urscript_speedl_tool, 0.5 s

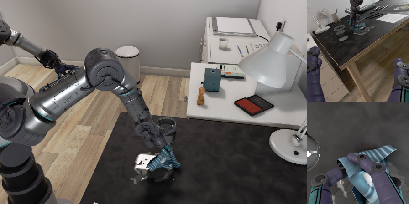R 56 629 604, 50 85 16, 30 0 -95, 0, tips 0 -9 94, 8 -7 94, -8 9 94. L -344 512 909, 71 17 -68, -69 35 -63, 83, tips 0 50 96, 8 -49 97, -8 -49 97. Camera 1425, 0 58 82, 100 0 0

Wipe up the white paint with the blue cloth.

speedl(in_tool([-0.063, -0.065, -0.040, 0.00, 0.00, 0.00]), a=5) # right
rq_move(255) # right
set_thumb([0.000, 0.000, 0.000]) # right
set_index([0.000, 0.000, 0.000]) # right
set_middle([0.000, 0.000, 0.000]) # right
speedl(in_tool([0.000, 0.000, 0.000, 0.00, 0.00, 0.00]), a=5) # left
rq_move(0) # left
set_thumb([0.000, 0.000, 0.000]) # left
set_index([0.000, 0.000, 0.000]) # left
set_middle([0.000, 0.000, 0.000]) # left
